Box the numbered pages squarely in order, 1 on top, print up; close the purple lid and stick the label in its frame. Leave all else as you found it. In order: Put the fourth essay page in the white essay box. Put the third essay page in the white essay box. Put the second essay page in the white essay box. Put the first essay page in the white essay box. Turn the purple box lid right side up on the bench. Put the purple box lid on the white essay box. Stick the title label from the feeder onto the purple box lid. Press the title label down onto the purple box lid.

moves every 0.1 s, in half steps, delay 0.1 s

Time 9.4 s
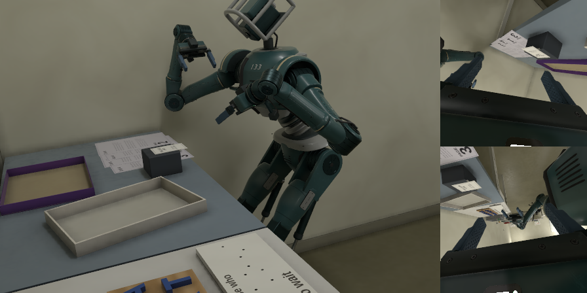C517 R475568744531560426591503540110e441608796 L500595644445554564430512430110e585615621

hold
R500496500 L500496500
R500486500e500486500 L500486500e500486500
R500472500e500472500 L500472500e500472500
R500460500e500460500 L500460500e500460500
R500450500e498450499 L500450500e499452497
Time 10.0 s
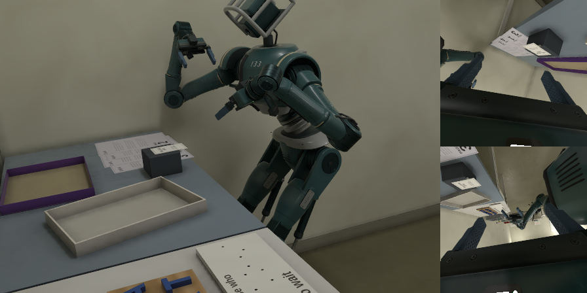C517 R475563744531560426591503540110e440602796 L500589644445554564430512430110e585610621

R500448500e496446499 L500446500e499448497
R500452500e498452499 L500452500e501454498
R500458500e500458500 L500460500e500460500
R500460500e500460500 L500460500e500460500
R500460500e500460500 L500460500e500460500
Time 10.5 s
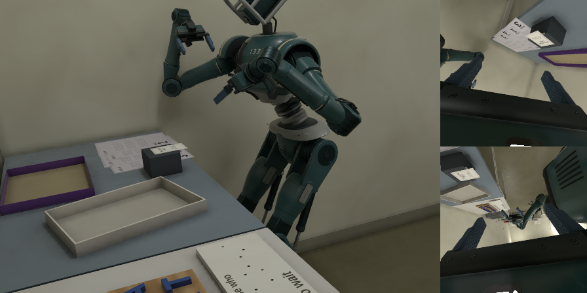C517 R475551744531560426591503540110e440592796 L500578644445554564430512430110e585600621

R500460500e500460500 L500460500e500460500
R500462500e502462501 L500462500e500460500
R500460500e502462501 L500460500e500460500
R500460500e502460501 L500458500e499460502
R500460500e502460501 L500460500e499460502
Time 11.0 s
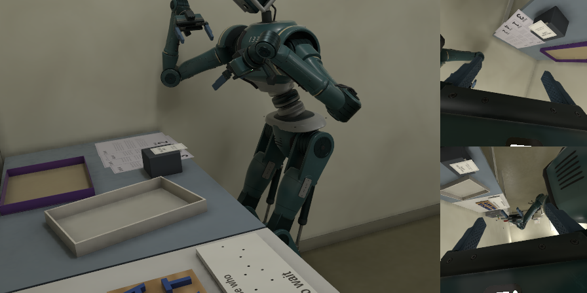C517 R475539744531560426591503540110e440579796 L500566644445554564430512430110e585587621

R500464500e504464501 L500464500e501462503
R500474500e504476501 L500476500e503472505
L500490500
hold
hold
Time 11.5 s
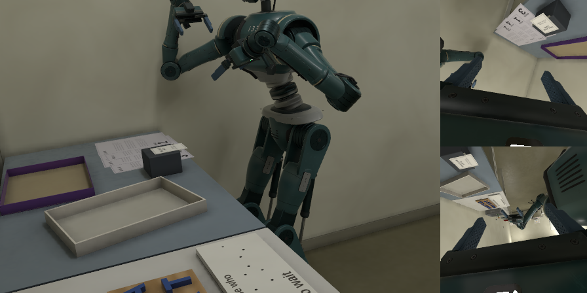C517 R475534744531560426591503540110e441574796 L500561644445554564430512430110e585581622

L500498500
hold
R500498500500500500460 L499498502500500500460
R503494499499498496460e500500506 L494496504504500501460
R503488499497496489460e501502515 L491494508508500501460
R505480497494494479460e503504522 L482490515515500501460
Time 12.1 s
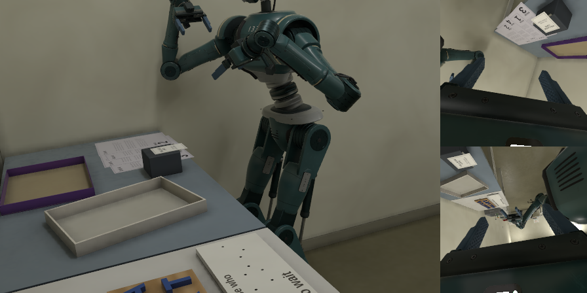C517 R475533744534558426591500542092e441573797 L499560645445552565430513430092e585581621

R508470496493492470460e504504527 L476484522518500502460
R508464496492492466460e505506525 L471480524522502503468
R506462496490492465460e506510508 L471478526525502502500
R503460497491490463460 L469478526525500500500
R500458500491490463460 L469478524523500499500
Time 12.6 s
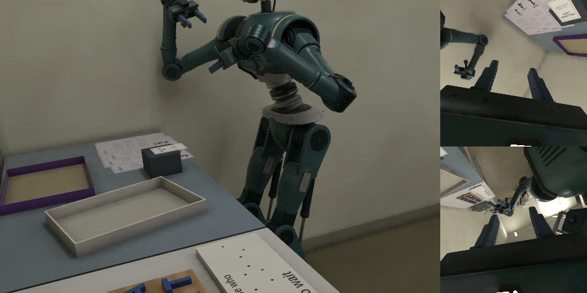C517 R476524743554539426584477549047e442575801 L492555652445537575429526435051e580581620

R497458501491490463460 L469480524523502501500
R495456503491490463463 L471480524525502502500
R491456503491490461500 L471478524525500500500
R486456504491490461500 L470478522524500497500
R481458506491490463500 L470480522524500497500
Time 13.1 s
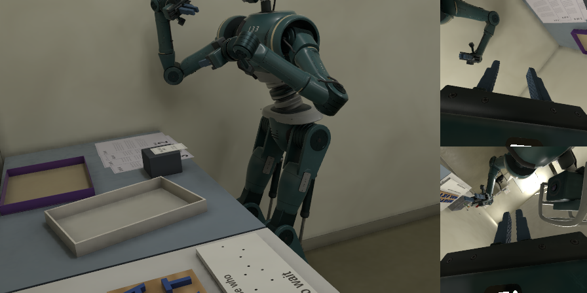C517 R475513743569515429569457558006e443579797 L485550658446522581429539442051e575583620

R479458506493490464500 L469482519525500500500
R475458507493490464500 L469482517523498499500
R470458507491490463500 L469482517524498497500
R466462508491490463500 L470486515524498497500
R463462509491490461500e510516476 L468486515524498497500
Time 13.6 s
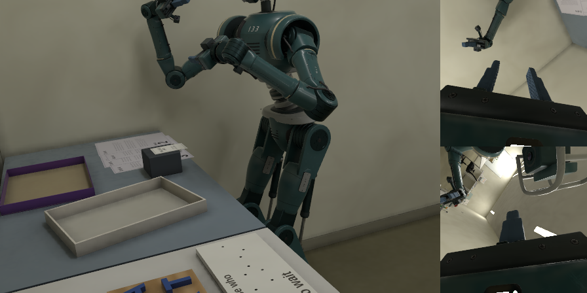C517 R467501745575482436544441568000e445584792 L476545663446503584430554453051e566588621

R459464510493490462500e509516478 L467488512525498495500
R455466511493490464500e509514480 L467490510525498495500
R451468509491492463500 L467492510525496495500
R447468508491492463500 L465492510523496495500
R443472507491492463500 L466496508523496495500
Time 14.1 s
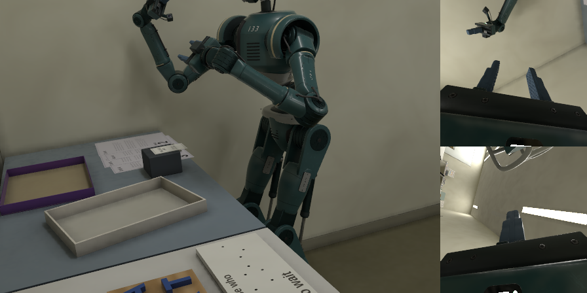C517 R456493747570455444519437575000e447587787 L468543666444488582433565463051e561592624

R441476508491492463500 L466498508523494495500
R434480508490492461500 L464500507523494493500
R433484506491494461500 L465500505521494492500
R427488504491496461500 L463504503521492492500
R425492503491496463500 L463508503521492492500
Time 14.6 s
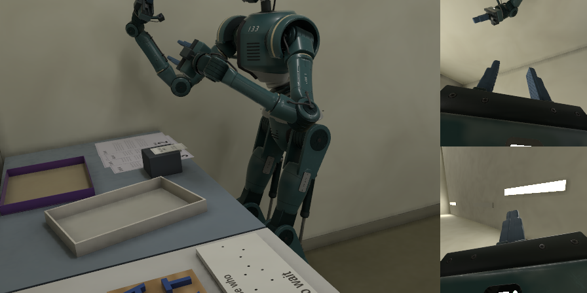C517 R439488749553429453493441580000e450590783 L458542668439476575439575475051e555596628

R423498503489498463500 L463510503522492490500
R420502499489498463500e514514475 L463512503520492490500
R417506496491500461500e514514475 L463516505520490490500
R416512494493502462500 L463518503520490490500
R414518493493506462500 L463520503518492489500
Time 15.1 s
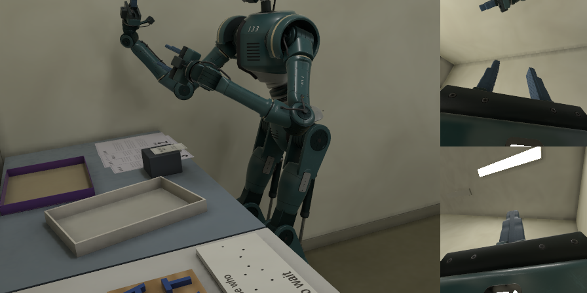C517 R416489749523411461472456585000e453594777 L448546669430467563449585487051e552600632

R415522491493506462500 L463522503516490488500
R412530486493508462500 L465526505519490487500
R414536485495512463500 L467530506519490485500
R418540482499516464500 L467534504518490485500
R421542479501516465500 L467534504515490486500
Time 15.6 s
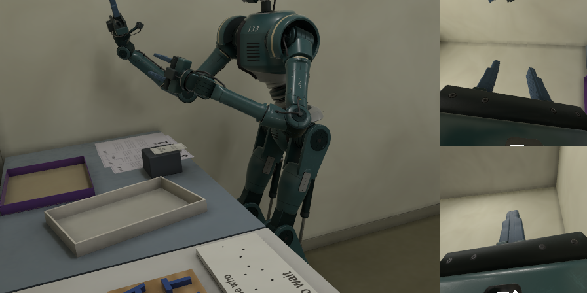C517 R393497746488407466469471590000e457597774 L438553670421467552460592498051e550602634

R422546475503518465500 L467536506515490486500
R426550474507520466500 L468538508514488483500
R432552476510522470500 L470542509514488482500
R440550476511522472500 L472542510512490483500
R445550476511522472500 L474544510512492483500
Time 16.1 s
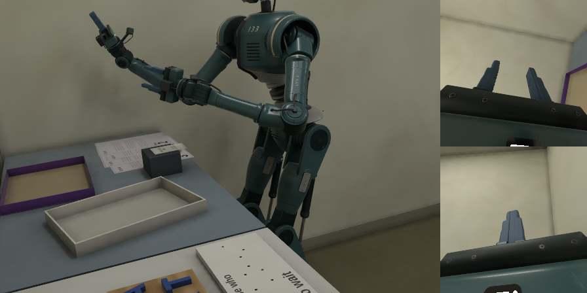C517 R376508740459415466477473594000e459599771 L431562672413472540473596507051e548599631

R451550476512522475500 L477542512511492485500
R455548477514522475500 L479544512509490484500
R457548478516522476500 L481546513510490482500
R459550478518522476500 L483548513511490480500
R463552479518520478500 L484550516509490480500e472468489
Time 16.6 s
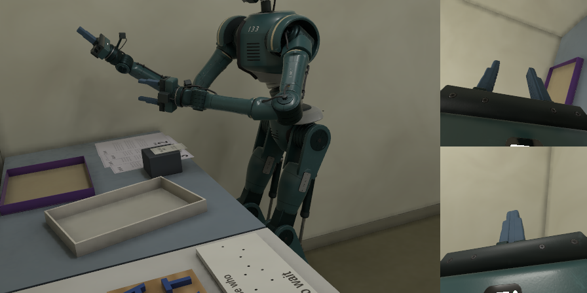C517 R363522734434432467489465593000e460600770 L425574676406483531487598515051e544588624

R468548481518518478500 L486546517506492483500e472476495
R473544481515516480500 L488544517505492485500
R474544483515514480500 L490544518506492483500
R475548481516514478500e481492538 L491544520506494483500
R474558483515514473500e478488541 L493548523506492481500
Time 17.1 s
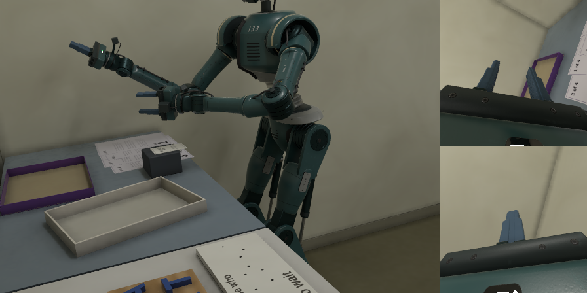C517 R355534729418451470496453588000e459600774 L422586680403497523501598520051e537584624

R475566481514512469500e479486531 L495552528507492479500
R477572480513510466500 L499554529505492478500
R480576479512510464500 L501556530503492478500
R483578480508508463500 L503556530503490478500
R489578482506504462500 L506554533503490478500
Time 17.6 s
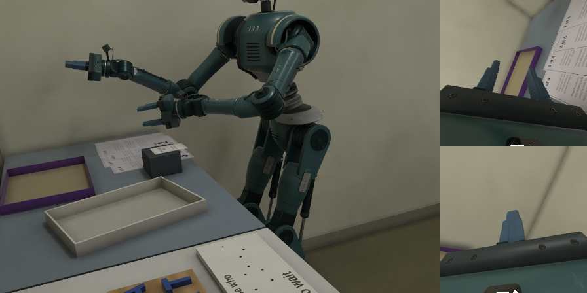C517 R349553725405481476491445583000e455597780 L421601688402514515518595525051e530584627

R495580482502504461500 L510554535501492477500
R499580483500504460500 L512552533501492477500e472502520
R504582480498502461500 L515552530499490477500
R506582483498502461500 L517548531497490478500
R511580485498502461500 L520546528494490479500
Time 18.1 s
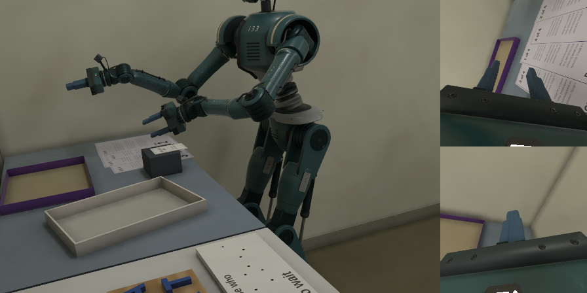C517 R349577720404519480473452583000e455595776 L425616697407536506536589527051e521587634

R516578484496504461500 L524544524492490480500
R522578484494504460500 L524538516491488482500
R526576485494504460500 L524532512490488484500
R530572486496504461500 L519524506493492489500
R532572487496504461500 L511516504494494494500
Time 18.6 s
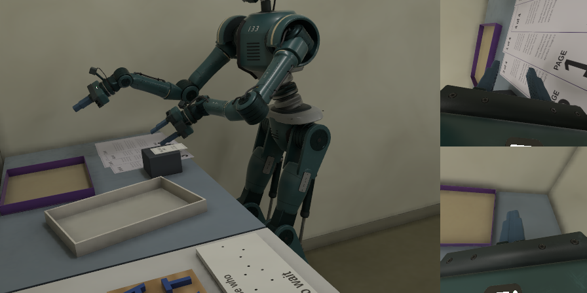C517 R354595717414548482463466586000e456595771 L430625701413549495546585525051e518590640

R535568488495504463500
R539566490495506463500 L500502500
R543564491496506461500
R547560492498506461500
R551558493498506461500
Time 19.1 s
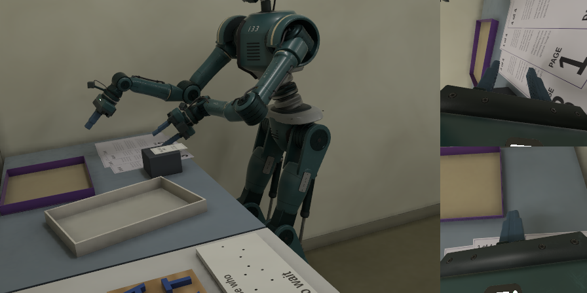C517 R364613714434574483458484590000e458595766 L431626701414550492547585524051e517591641

R552556494500506462500
R552550496501506465500
R550542495500506466500
R539530498500506473500
R526518498499504483500
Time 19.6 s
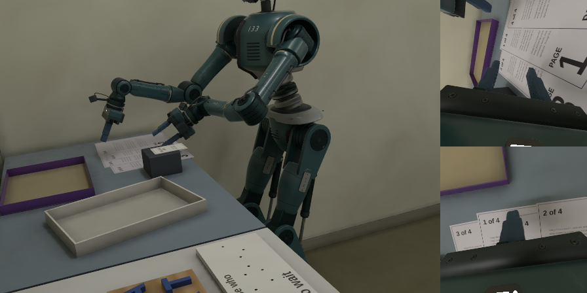C517 R377626713460591485461498592000e460595762 L431626701414550492547585524051e517591641

R513510500501502492500
hold
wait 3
B500500499
B496501491
B488503476
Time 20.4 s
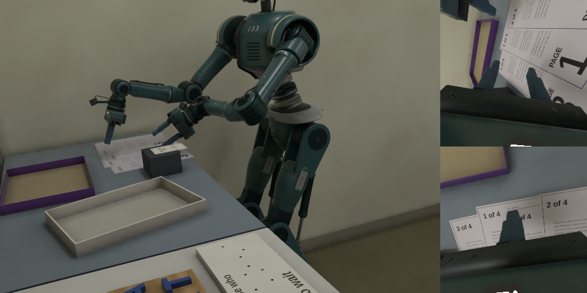C517 R380628713465593486462500593000e461594761 L431626702414550493547585524051e517591642

B480506459
L504498501500500500500 B474508444
B470509435
B468509431
B468510433
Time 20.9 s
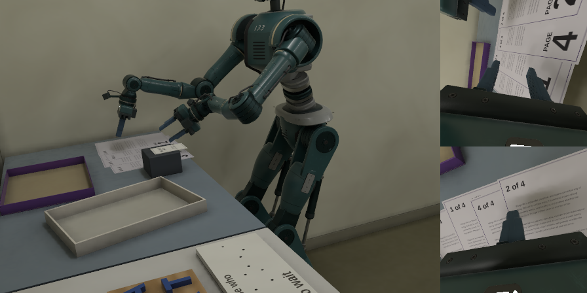C517 R388628741463593492477500597000e475594776 L437626722414550506551585516051e512591649

B472509439
B477507450
B484504465
B492502482
hold
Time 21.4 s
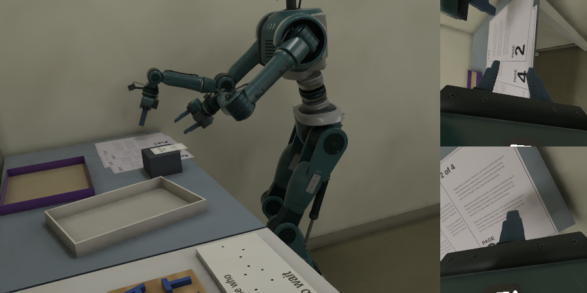C517 R406628776462593499498500600000e498594792 L450626747417550524553585505051e508591660

hold
hold
hold
hold
hold
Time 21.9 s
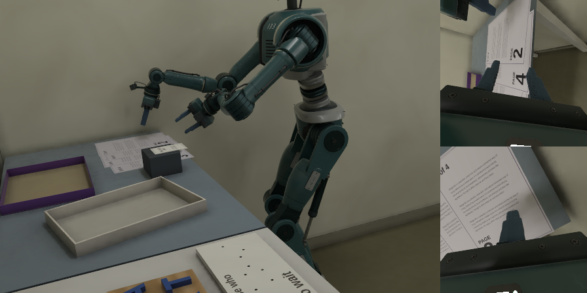C517 R405628776462593500498500600000e498594792 L450626747417550524553585505051e508591660

E504500
E524501
E555502
E585503
E601504
E595504
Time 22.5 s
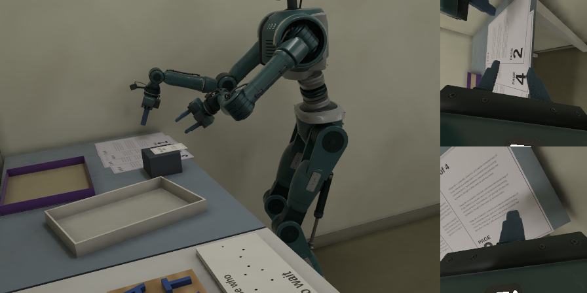C517 R405628776462593500498500600000e498594792 L450626747417550524553585505051e508591660

E568503
hold
hold
hold
hold
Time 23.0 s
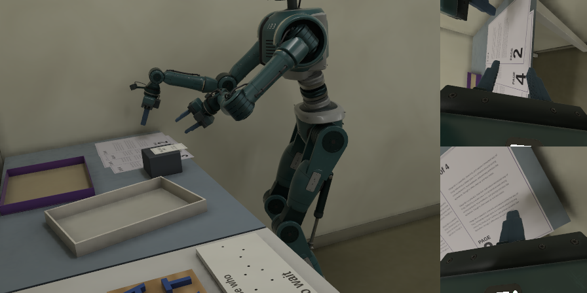C517 R405628776462593500498500600000e498594792 L450626747417550524553585505051e508591660

hold
hold
R500506504 L505512496496498498535
R499516506500502500500 L511526488492494494500
R501532507 L516544477486490493500
R501542507 L516558468482490491500
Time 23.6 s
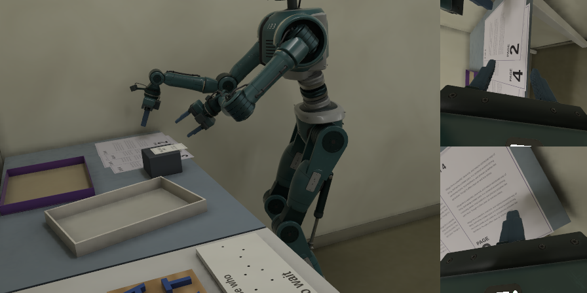C517 R405630777462593500499500600000e498595792 L451630745418553520555584503069e508591660

R500548504 L505562464481490493500
R499544502 L490556463482492495500
R501532498 L471544469
R501516498 L455530475496498500500e493492501
R500506500 L446524479
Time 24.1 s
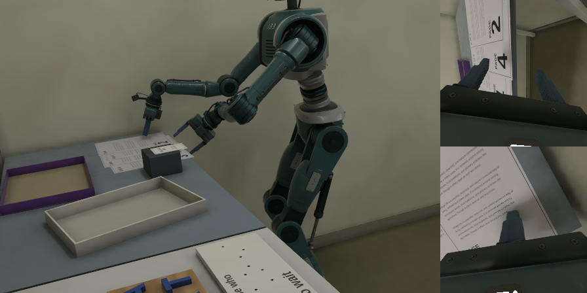C517 R405640778462593500499500600000e500597793 L448644737419558507558581496086e510594662

L449522485
L457522487500502500500
L468518488
L481514493
L492508498
